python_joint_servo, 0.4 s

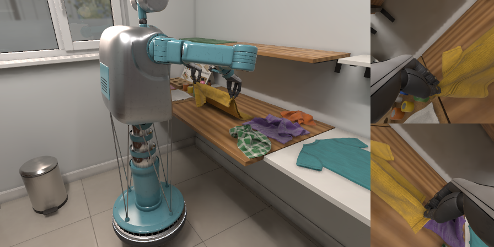R joints 92 51 -101 124 42 -72 84, 476 -187 937, -1 0 -100, 100 0 -1, 0, tips 15 37 125, 21 50 125, 7 49 125. L joints 108 48 -120 124 44 -63 92, 479 194 937, 0 0 -100, -100 0 0, 0, tips 15 -38 125, 21 -52 126, 5 -54 126. Torso joints 313. Base. Camera -348 -1116 1328, 45 79 -41, 87 -50 -2
right.servo_j([1.604, 0.892, -1.762, 2.170, 0.728, -1.262, 1.462])
right.gripper.move(0.000)
right.move_thumb(0.015, 0.037, 0.125)
right.move_index(0.021, 0.050, 0.125)
right.move_middle(0.007, 0.049, 0.125)
left.servo_j([1.887, 0.842, -2.101, 2.163, 0.760, -1.106, 1.611])
left.gripper.move(0.000)
left.move_thumb(0.015, -0.038, 0.125)
left.move_index(0.021, -0.052, 0.126)
left.move_middle(0.005, -0.054, 0.126)
torso.move(0.313)
base.move(0.000, 0.000, 0.000)

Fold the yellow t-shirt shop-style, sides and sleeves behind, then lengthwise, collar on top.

right.servo_j([1.679, 0.913, -1.715, 2.209, 0.911, -1.325, 1.405])
right.move_thumb(0.020, 0.077, 0.104)
right.move_index(0.018, 0.023, 0.110)
right.move_middle(0.005, 0.039, 0.118)
left.servo_j([1.990, 0.865, -2.083, 2.202, 0.954, -1.129, 1.521])
left.move_thumb(0.020, -0.078, 0.103)
left.move_index(0.018, -0.024, 0.111)
left.move_middle(0.005, -0.040, 0.118)
torso.move(0.317)
